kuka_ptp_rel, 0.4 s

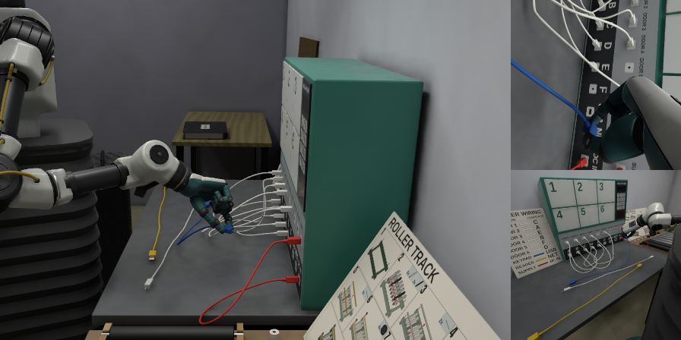R joints -26 42 123 3 -46 -12, 388 -404 940, 35 -56 -75, 84 54 0, 5, tips 15 34 124, 15 62 125, 7 45 62, -10 43 56, -22 42 51. Torso joints 432. Base. Camera 20 -1397 1386, 39 88 -28, 92 -40 2

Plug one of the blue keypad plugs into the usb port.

PTP_REL {A1 4.79, A2 9.98, A3 -6.23, A4 27.30, A5 9.86, A6 -22.11}
GRIP(0.0)
SET_thumb({thumb_x 0.2, thumb_y 3.8, thumb_z -2.3})
SET_index({index_x 0.9, index_y -4.8, index_z -2.8})
